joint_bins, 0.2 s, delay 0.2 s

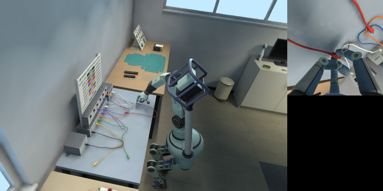R joints 45 6 125 58 37 -99, 372 -236 39, 46 8 -88, 87 14 47, 18, tips 0 27 105, 12 3 144, -11 3 144. Torso joints 104. Base. Camera 212 1174 1236, 6 -79 -61, -98 -16 10

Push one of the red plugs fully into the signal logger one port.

130 123 132 126 130 129 5 128 128 128 128 128 128 128 128 128 128 128 128 128
